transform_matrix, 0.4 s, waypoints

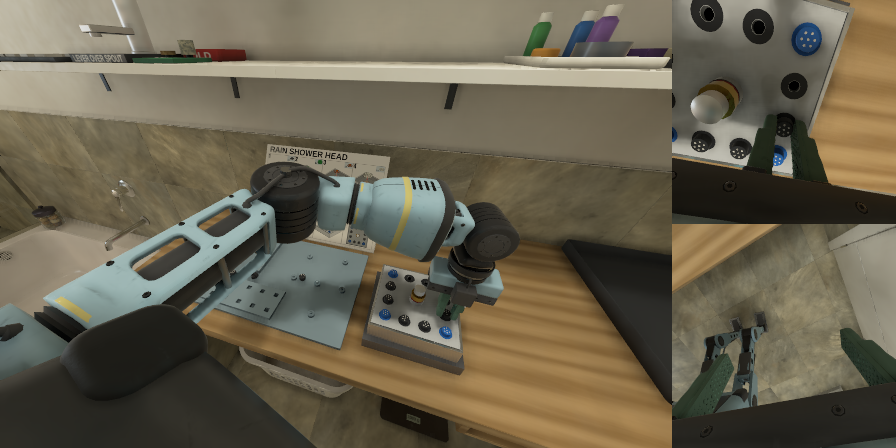R 315 -386 316, 0 0 -100, 0 -100 0, 110. L 529 4 87, 0 0 -100, 22 -97 0, 16. Base. Head 32 36. Camera 163 46 518, 69 43 -59, 53 -85 0
right matrix: 1.000 0.001 -0.001 0.315 0.001 -1.000 0.000 -0.386 -0.001 0.000 -1.000 0.316; gripper: 0.110
left matrix: 0.975 0.223 -0.003 0.529 0.223 -0.975 0.002 0.004 -0.003 -0.003 -1.000 0.087; gripper: 0.016
base: 0.000 0.000 0.000
head: 0.559 0.627

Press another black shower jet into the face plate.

left matrix: 0.975 0.223 -0.003 0.530 0.223 -0.975 0.002 0.004 -0.002 -0.003 -1.000 0.071; gripper: 0.000
